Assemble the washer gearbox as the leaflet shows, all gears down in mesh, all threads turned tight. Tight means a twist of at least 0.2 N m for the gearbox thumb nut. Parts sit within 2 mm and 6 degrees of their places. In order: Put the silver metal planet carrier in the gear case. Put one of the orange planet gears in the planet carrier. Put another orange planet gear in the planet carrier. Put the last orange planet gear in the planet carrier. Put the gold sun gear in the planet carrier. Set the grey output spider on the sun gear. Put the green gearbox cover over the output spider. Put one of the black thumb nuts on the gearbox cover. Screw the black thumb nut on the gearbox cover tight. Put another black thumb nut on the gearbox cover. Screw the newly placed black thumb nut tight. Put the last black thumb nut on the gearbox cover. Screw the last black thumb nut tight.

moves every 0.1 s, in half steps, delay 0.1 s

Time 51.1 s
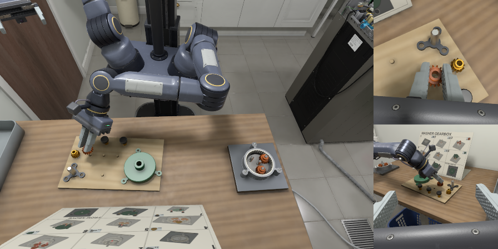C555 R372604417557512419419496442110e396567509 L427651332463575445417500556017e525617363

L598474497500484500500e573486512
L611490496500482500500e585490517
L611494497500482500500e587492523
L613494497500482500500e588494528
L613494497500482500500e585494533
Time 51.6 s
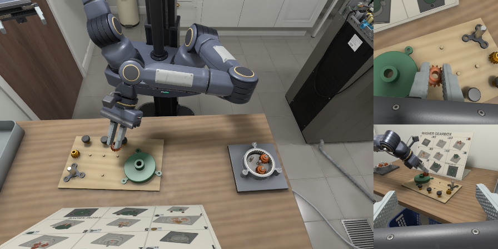C555 R372603417557512419419496442110e396568509 L454646331472575440410500543017e546612367

L611496497500482500500e583496538
L613494497500482500500e582496544
L611494497502482499500e579496549
L611494497502480499500e576494554
L609494498500482500500e571500558
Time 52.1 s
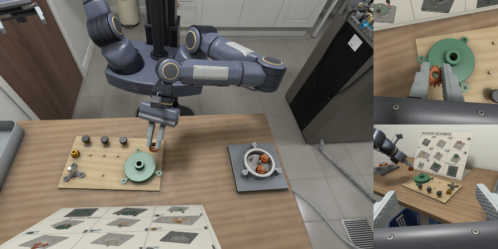C555 R372603417557512419419496442110e396567509 L484644330482576437404499527017e569611378

L609494498499482498500e568500561
L611496497499482498500e564506564
L611494497500482500500e560502569
L611494497500482500500e554502571
L611494497500482500500e548504570
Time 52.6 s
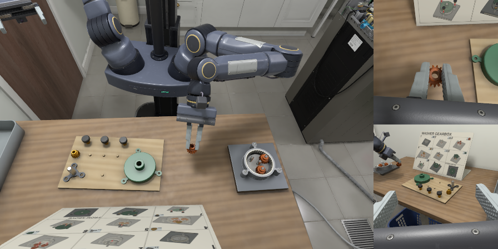C555 R372603418557512419419496442110e396567509 L515643329493576435400499510017e588612396

L609494498500482500500e543510567
L609494498500482500500e536510565
L611496497499480498500e531506564
L611500497499480498500e526508559
L601510498500482500500e519514549
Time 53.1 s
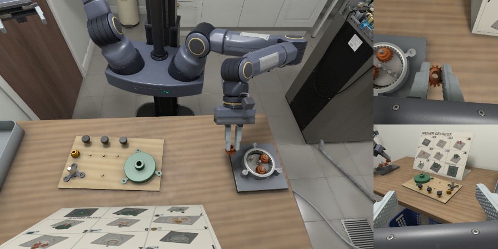C555 R372603418557512419419496442110e396568509 L545642328505575435400500492017e599614415

L589522499500482500500e518520543
L564524500500484500500
L541520499499488498500
L519512501
L504502501500498500500
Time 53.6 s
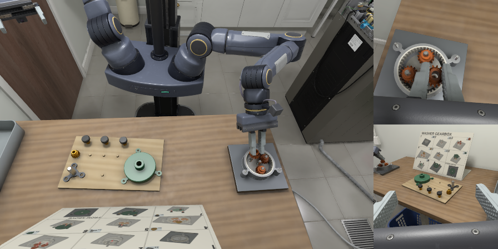C555 R372603418557512419419496442110e396567509 L564647327514576436402500479017e603618424

hold
L498498501
hold
hold
L498500501
L496500499
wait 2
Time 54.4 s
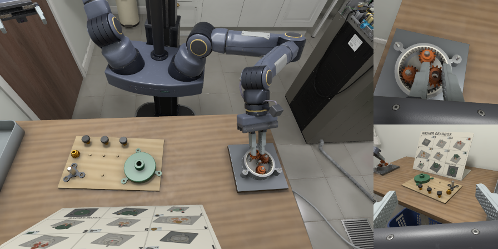C555 R372603418557512419419496442110e396567509 L563648327514576436402500479017e603618424

hold
L501512502
L501524502
L501526502
L499524502
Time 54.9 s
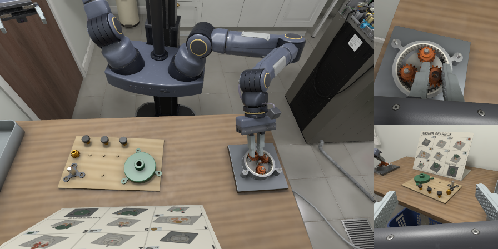C555 R372603418557512419419496442110e396567509 L563651327514576436402500479017e603619424

L498522501
L500520500
L500518500e502516501
L501516502e502520501
L501510502e499512498
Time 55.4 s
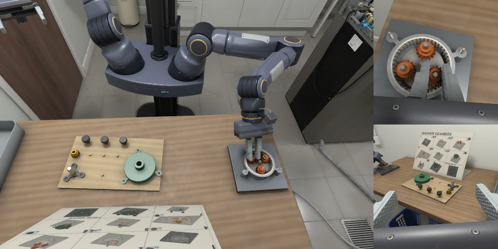C555 R372603418557512419419496442110e396567509 L563657327514576436402500479017e604623425

Le500502500
hold
hold
L498500501500500500510
L498500501500500500506
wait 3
